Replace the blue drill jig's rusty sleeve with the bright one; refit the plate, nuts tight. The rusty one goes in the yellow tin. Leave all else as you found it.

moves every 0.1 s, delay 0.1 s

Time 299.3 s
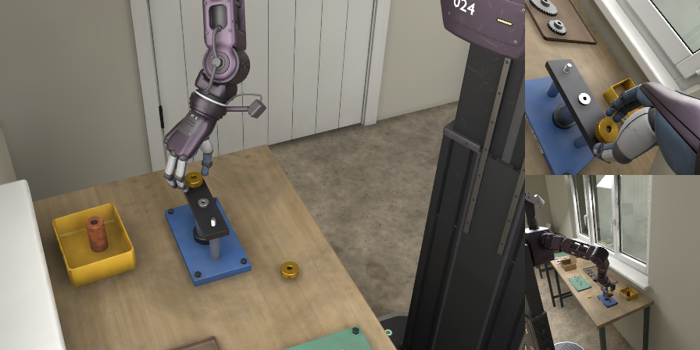C541 R472707488500600500446499416038t513514604i520564605m505565605r492534554l482532549e490608546

R501500500500448500500
R501500501501448500500l500501501
R501499501500461500500
R501498499500481499500
hold
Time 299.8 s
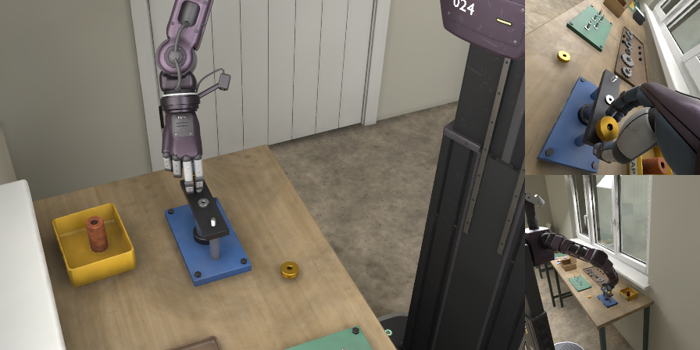C541 R472707489500600500517500401038t513514604i520564605m505565605r492534555l482533550e491613546

hold
hold
hold
hold
R501500498
hold
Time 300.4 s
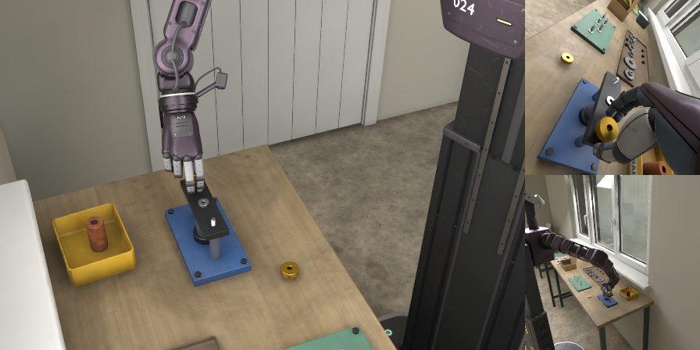C541 R472706489500600500516500401038t513514604i520564605m505565605r492534555l482533550e491613546

hold
Rt500501500i500499500
Rt500512500i500488500m500489500
hold
Rt500506500i500495500m500495500
Rt501509498i499497499m500499499l500500499
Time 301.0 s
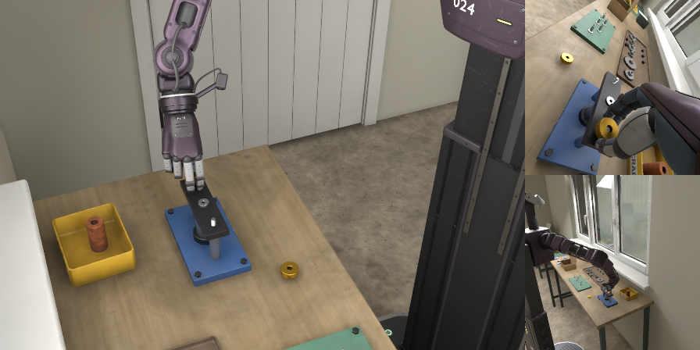C541 R472707489500600500516500401025t512520605i520557606m505557605r492534555l482533550e491613546

Rt502522492i498491496m500494496r500500498l500500498
Rt504532486i498485494m500488494
R501499499500504500500t504530487r500500498l501500498
R501499498500511500500t504531486i498482494m499485494r500500498l501501498
R501499498500511501500t505530487r500500498
R501498498500506501500t506531487r500500498l500500498
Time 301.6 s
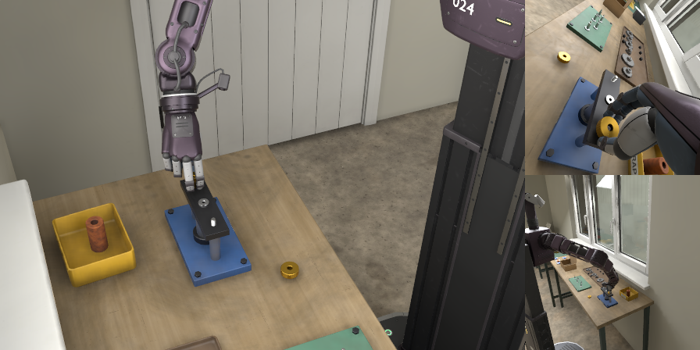C541 R472707489501600500507500400021t510523604i522556605m505557604r492534552l482534547e491612547

Ri496484495r500500498l500500498
Rt508532486r500500498
hold
R500499499500505500500t509532486r500501498l500500498
R500499499500511500500
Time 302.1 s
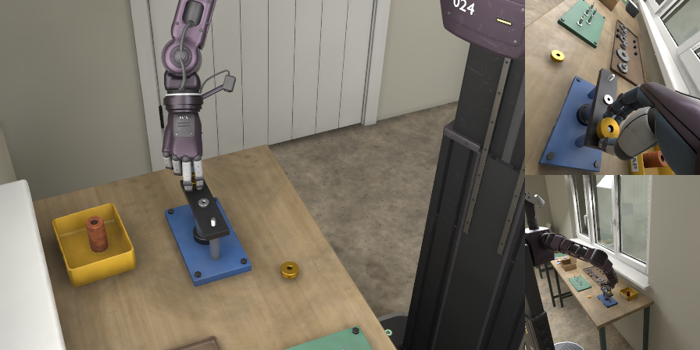C541 R472707489500600500505500400021t509522604i521556605m504557604r492534550l482534545e491612547

R500499499500511500500
R500499499500506500500
Rt511532486i497483494r500501499l500501499
hold
hold
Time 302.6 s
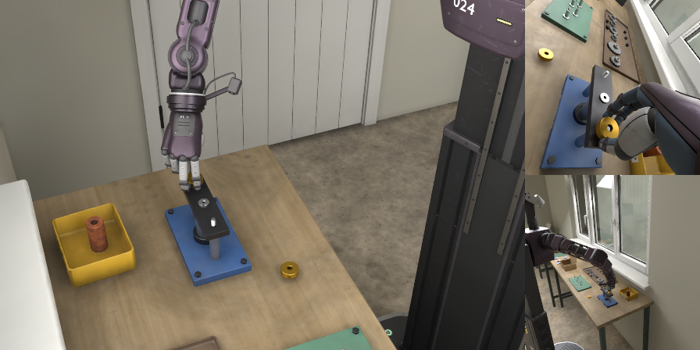C541 R472707489500600500492500400021t509523604i521556605m504556604r492536547l482535543e492611547

R501499498500505500500
R501499498500512500500
R501499499500511500500t512532485m501487495
R501499499500506500500
hold
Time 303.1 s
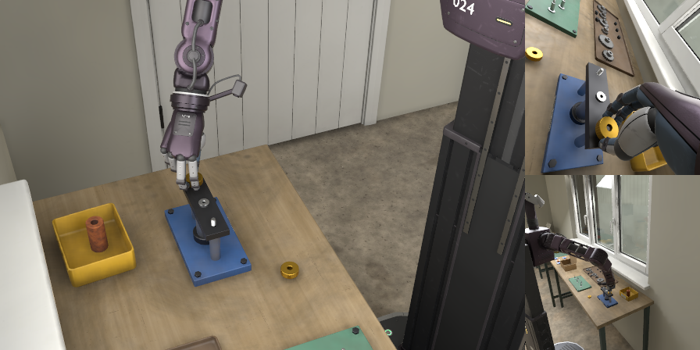C541 R472707489500600500480500402020t509523604i522556605m505556604r492536547l482535542e491610548

Rt513532485i496482493
hold
R502499498500505500500
R502499498500511500500
R502499498500511500500
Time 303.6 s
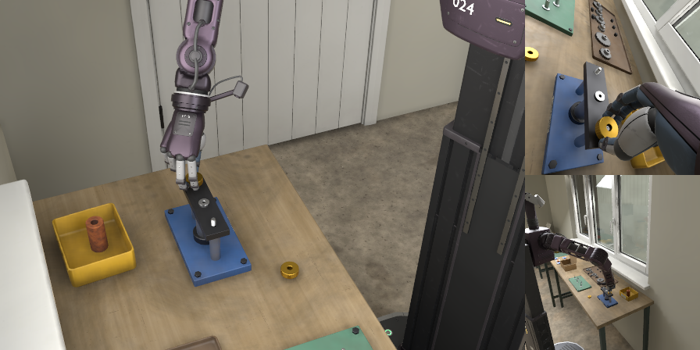C541 R472707489500600499473500404020t509523604i522556605m505556604r492536547l482535542e491609547

Rt514532485
R502499498501503500500
Rt516533485
hold
Rt508531486
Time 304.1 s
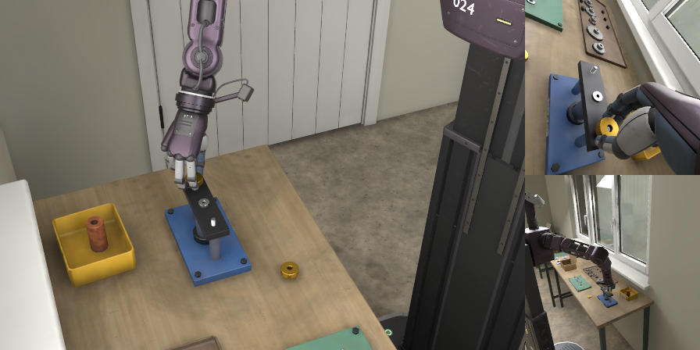C541 R472707489500600500468500405021t516522604i521555605m505556605r492536547l482535542e490608546

R501499499500500500500t503516495i498492498m500494498
R501499499500499500500t499500500i500501500m500501500
R501499499500496500500t499498500i500502500m500502500
R501499499500492500500t500496500i500504500m500504500
R501500499500479500500t500491499i500509500m500509500r500500501l500499502
R500500499500463501500t499492499i499507500r500497503l500499504
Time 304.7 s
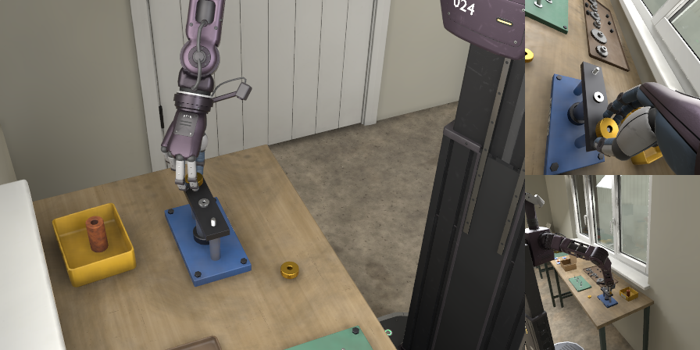C541 R472707489500600500475500403027t515519605i521558605m505559605r492536547l482535542e491609547

R500499500500464501500t498496500m500503500r500498505l500499503
R501498499499481500500t498501500r500499503l501499505
R501499499r500500502
Rr500500502
hold
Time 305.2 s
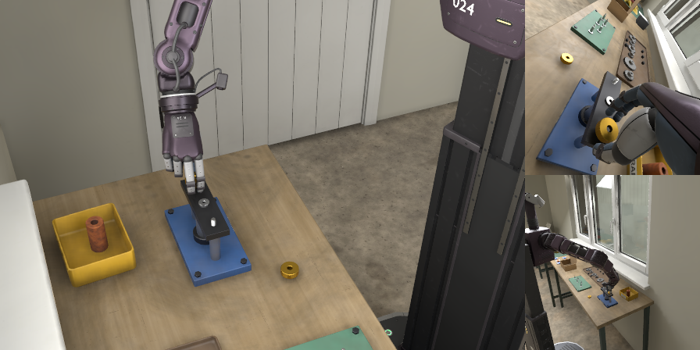C541 R472707489500600499517499401039t513513604i520565605m505565605r492534552l482533548e492613546

Rt500511500i500488500m500489500r500500503l500500501
hold
Rt500508500i499492500m500492500
Rt501508498i499498499m500498499r499500500
Rt502522493i498492497m500493496r500500498l500500498
